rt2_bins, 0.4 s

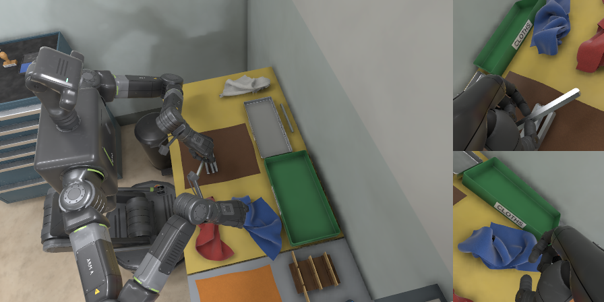R 441 -320 130, -1 0 -100, 100 0 -1, 9, tips 17 30 107, 18 64 108, 7 43 74, -10 40 66, -21 39 59. L 394 -58 65, 1 0 -100, -84 54 -1, 2, tips 18 -34 106, 18 -57 108, 6 -45 63, -10 -43 56, -22 -42 51. Base. Camera 407 -621 1037, 7 51 -86, 97 -23 -6

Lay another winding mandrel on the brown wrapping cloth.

0 128 128 128 128 128 128 230 128 128 128 128 128 128 128 128 128 128 128 128 128 128 128 133 145 128 128 129 177 255 128 128 128 128 128 128 128 128 128 128 128 128 128 128 128 128 128 128
